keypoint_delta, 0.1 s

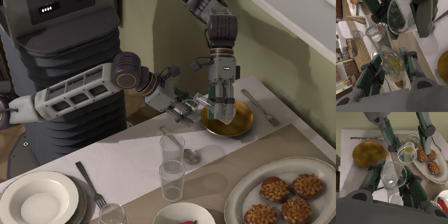R 49 1080 1114, 71 70 6, 7 1 -100, 44. L 130 1061 1090, -4 71 -71, -24 68 69, 47. Camera 1245, -1 70 72, 100 1 0

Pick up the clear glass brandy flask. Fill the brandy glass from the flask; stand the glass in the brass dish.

R501500501501500490500500509 L500500500503493493498505506
